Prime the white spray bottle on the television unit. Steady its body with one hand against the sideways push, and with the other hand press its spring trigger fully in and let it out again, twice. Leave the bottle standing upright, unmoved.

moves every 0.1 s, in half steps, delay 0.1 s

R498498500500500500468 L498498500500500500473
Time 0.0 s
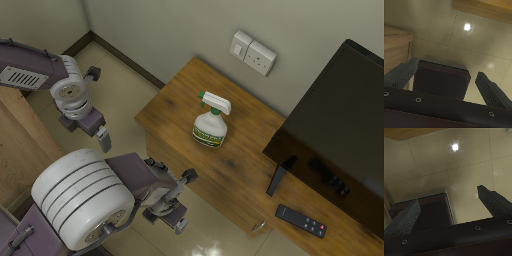C565 R498729293500600500579500439110e476604273 L450716340500600500579500439110e408604320

R500498504502500502500 L504500504500500496500
R505498512508498502500 L512500509500500490460
R513498523516494503500 L523502521499502480460
R520498533522492505500 L537502532501506470460
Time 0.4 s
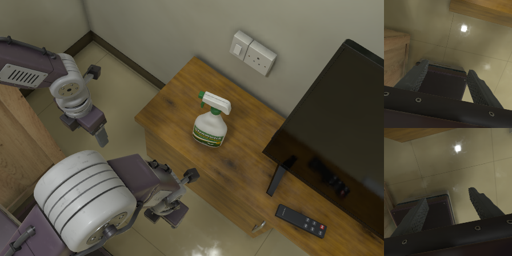C565 R499729295498600505580505440078e477605272 L453716343508600499578494438065e407604321

R526498543526490503500 L546502538502510466463
R528498545530488501500 L546500538506516466465
R528496547530486495500 L544500536509520468500
R528494547530484491500 L540500534509522472500
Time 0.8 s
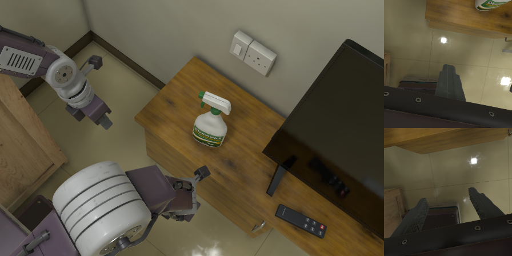C565 R505729304496597525585516450078e482607270 L463717350531595500568478430000e406605326

R530496547527484485500 L535500530511524473500
R532496547525482481500 L535500526511526475500
R530496547525484481500 L533500527513526477500
R532494551527486483500 L533500527517524477500
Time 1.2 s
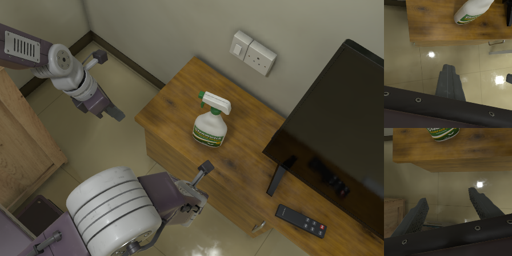C565 R511729314503591542592514463078e485610270 L471717356546589500550474417000e406608331

R534494555531488485500 L535498528521524477500
R535494558535492486500 L535500528523524479500
R535494560540494488500 L537500528523522479500
R535494560540496490500 L539500528523520475500
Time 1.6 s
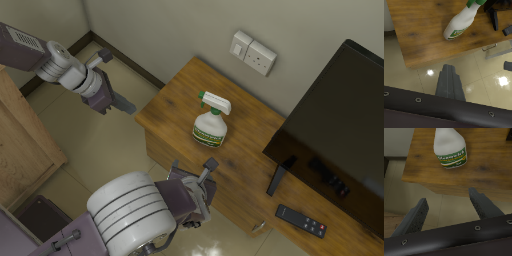C565 R519729326508578562595512473078e490617271 L478718362559580504531481407000e408613335

R535494558540498490500 L541498530523518471500
R533492557540498490500 L546498534523516469500
R529492557540498490500 L548498536521512467500
R526492555538498490500 L550498536518508465500
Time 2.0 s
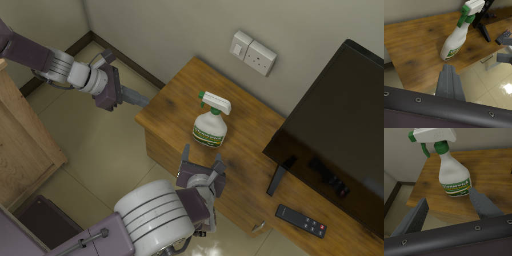C565 R526728339511557581597512478078e497630272 L488718369575566507517491402000e410621340

R524494549536498488500 L546498534516506465500
R522494541534496488500 L541498530515504467500
R515494531526496491500 L531496523513502473500
R509494522518498493500 L521496515509500480500
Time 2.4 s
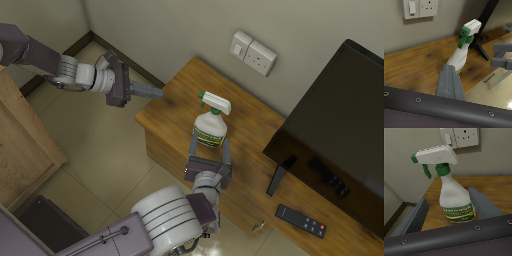C565 R532727348512538592598509483078e501643273 L497719376588547510513498401000e412632345

R501494512512500495500 L510496508
R498496504 L504496502502500494500
hold
hold
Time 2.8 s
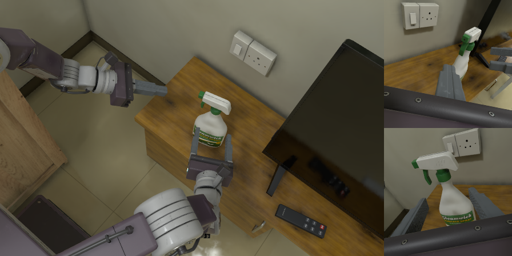C565 R532727349513533594598508484078e501646273 L498718377590542511513500401000e413635346

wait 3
R496496500 L498498498
hold
L498496498
hold
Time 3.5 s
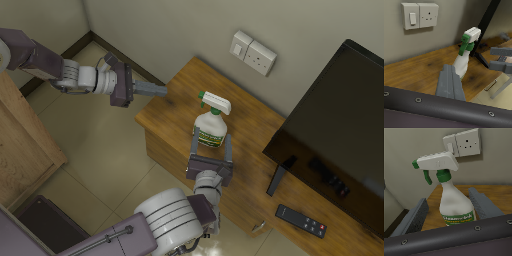C565 R532726349513533594598508484078e501645274 L498718376590542511513500401000e413635346

hold
R500500502
R501504512 L504500500
R501508528500498498500 L512504497
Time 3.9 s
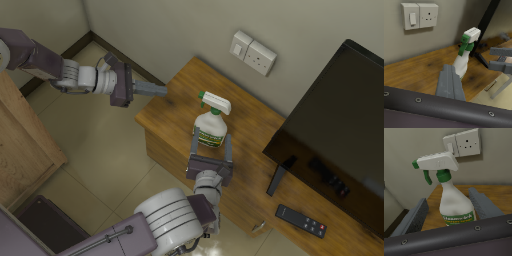C565 R532727350513533594598508484078e501646274 L498718376590542511513500401000e413635346

R504514546500498494500 L522508497
R507520558500498494500 L532510497
R507522564500498494500 L536512496
R507522562500498492500 L536512496
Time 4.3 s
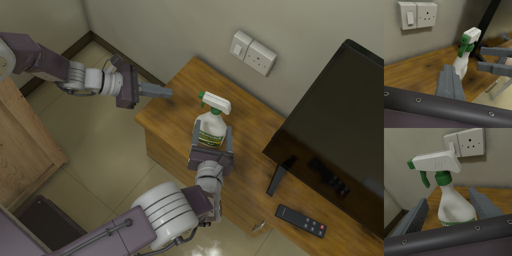C565 R534731360512532594599505486078e498654280 L504720376590542511513500401000e416640344

R504518554 L536512496500500500500
R504514546498500494500 L536512498
R503510532 L536510496
R501506520500500498460 L536510496
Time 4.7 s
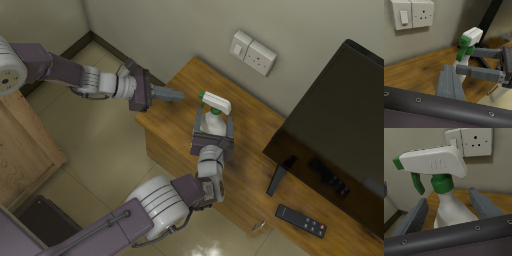C565 R535735371512532594599501487078e495663284 L512724375590542511512499401000e420646342

R500500510500500498460 L532510499
R498500504500502498460 L528510499
L520506499
R498498498500500500500 L514502499
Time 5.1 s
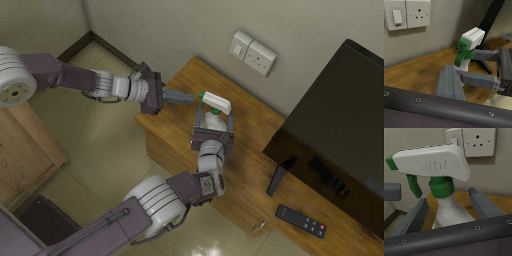C565 R535736373513532594599500486078e494664284 L519726375590542511512499401000e422652340

R498496498
R498496500500500500460
R498496500500500500490
R498496500500500500490
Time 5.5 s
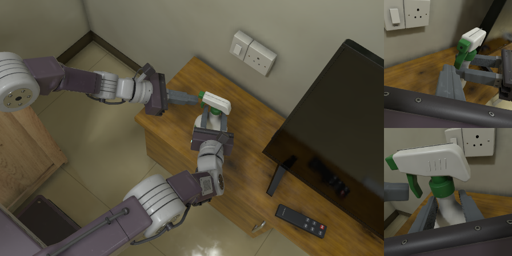C565 R535736373513533594599500486042e494664284 L521727375590542511513499401000e422653340

R498496500500500500490
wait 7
R498496498
hold
hold
L506498494
L518498491
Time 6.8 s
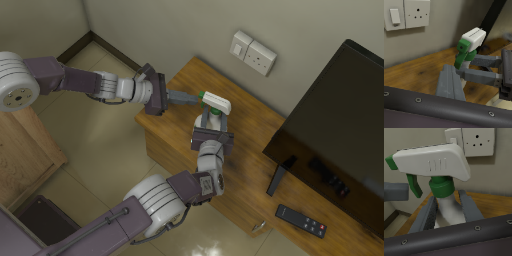C565 R535736373513533594599500486042e494664284 L521727375590542511513499401000e422654340

R496496500 L524498489
R494496500 L524498489
R490498502 L521496487
R488498503 L518496489
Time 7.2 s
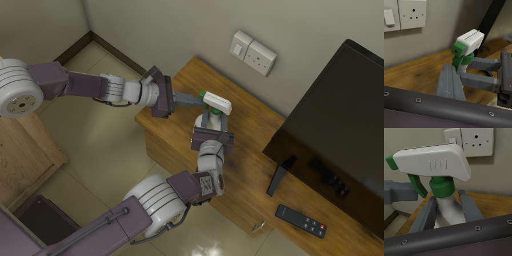C565 R536735373513533594599500486041e494663284 L526727373590543512513499401000e424657338

L512496491
hold
hold
R488498503 L498496496
R490498502 L490496500
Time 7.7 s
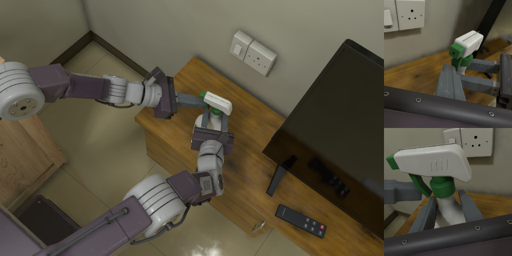C565 R536735373514533594599500485041e494663284 L527727373590542512513500401000e424657338

R492498500 L482496505
R494498500 L476496505
L478498505
L482498505
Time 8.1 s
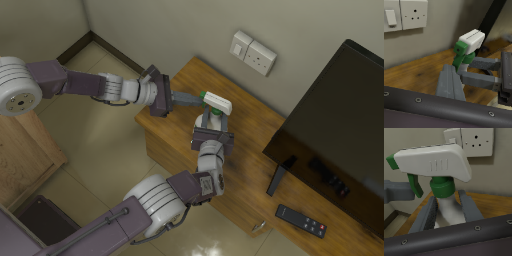C565 R535735373513533594599500486041e494664284 L523726374590542511513500401000e422654339

hold
hold
L506498496
L516498491
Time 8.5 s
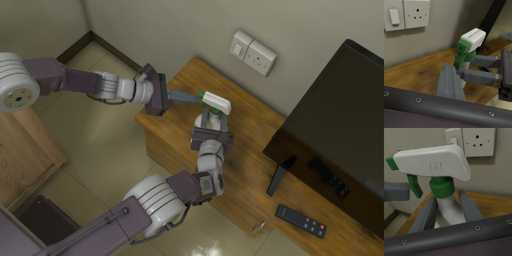C565 R535735373513533594599500486041e494664284 L521726375590542511513500401000e422654340

R496496500 L522498489
R494498500 L522498489
R490498502 L522498489
R488498503 L518496489
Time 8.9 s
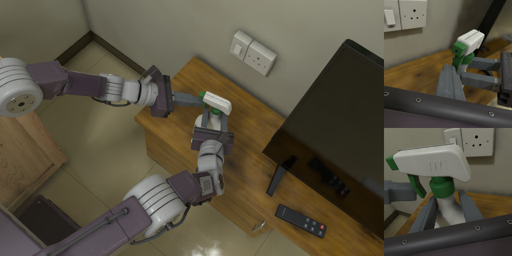C565 R536735373513533594599500486041e494664284 L525727373590542511513499401000e424657338

L512496491
R486500503
hold
L506498494
hold
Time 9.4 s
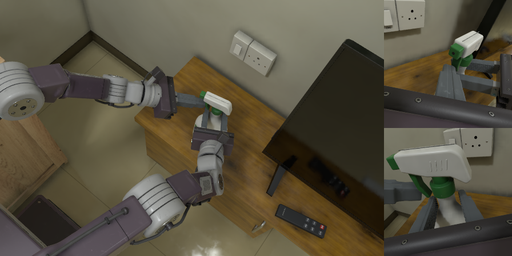C565 R536735373514533593599500485041e494663284 L527726373590542512513499401000e424657337

R486500503 L502498496
R490498500 L494498498
R492498500 L486498503
R494498500 L480496505
L476498505
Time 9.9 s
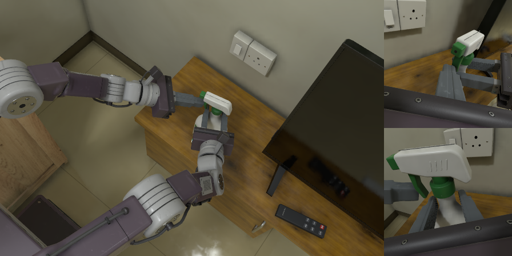C565 R536735373514533594599500486041e494664284 L524726374590542511513500401000e423655339

L474500507
R498498498502500500540 L474498509
R498498498502500500540 L474494505500500502500
R498498498500500500540 L470488501
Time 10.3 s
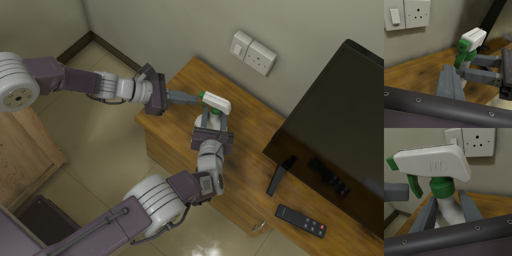C565 R535735373513532594599500486055e494664284 L519726375590542511513500401000e421652341

R498496500500500500539 L460484500500500502500
R498494494 L452480500500500504500
R495492486 L448476500
R495488472 L448476498498502504500
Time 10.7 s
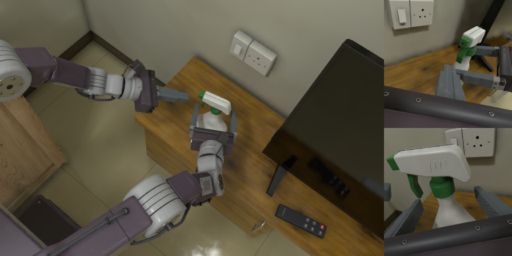C565 R535735372513532594599500486110e495662284 L511723376589544512513500401000e418642343

R492484458498500502500 L448476498498502504500
R492478446 L450474496500500504500
R489470436498500502500 L450472496500500504500
R489468428496500504500 L450472496498500504540
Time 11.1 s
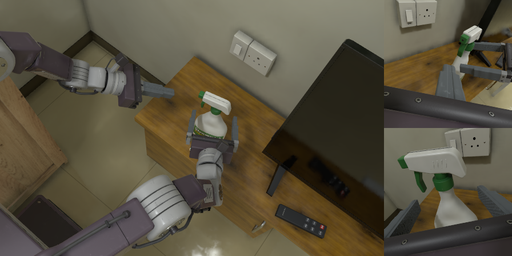C565 R534732365513533593599501486110e497656281 L502719376588546511513500401000e415635344

R489466426494502506500 L448474498498500504540
R491466428494502508500 L452474496500502504540
R489466432494502508500 L456476496500502502540
R491470442494500508500 L466482498498500502540
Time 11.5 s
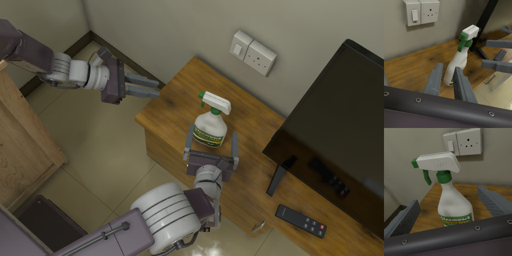C565 R532725348513537592599505484110e500639272 L490713375586549511513500401047e408624344

R492476458494500506500 L476486499498500502540
R495486474496500504500 L486490499500500502534
L492496498
hold
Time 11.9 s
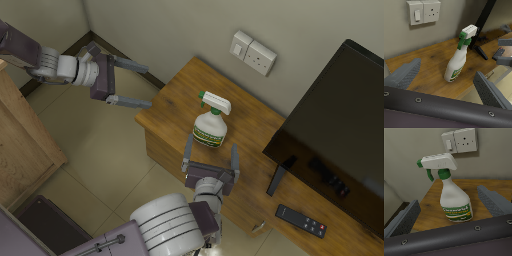C565 R531721340513541590598508483110e500634268 L486711375586550511513500401110e406621344

hold
hold
hold
hold
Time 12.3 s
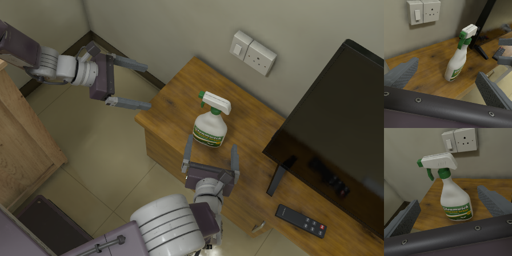C565 R531721340512541591598508483110e500634268 L486711375586550511513500401110e406621344

hold
hold
hold
hold
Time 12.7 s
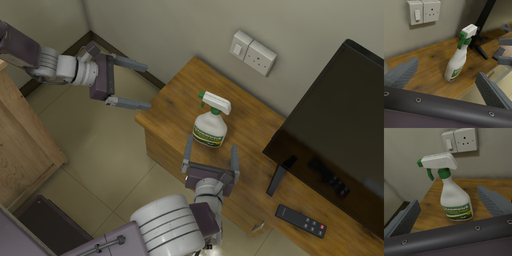C565 R531721340512541591598508483110e500634268 L486711375586550511513500401110e406621344

hold
